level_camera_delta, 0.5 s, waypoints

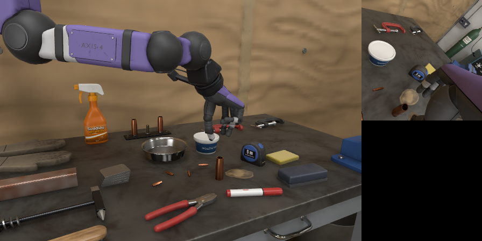R 101 206 608, 0 100 0, 77 0 64, 37, tips 16 20 122, 23 72 123, 6 72 122, -8 31 78, -18 32 70. Base. Camera 1240, 0 27 96, 100 0 0

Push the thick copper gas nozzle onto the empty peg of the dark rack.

R492522511500499500502t500500501i500503500m500503500r499500500l500500501 B500500500
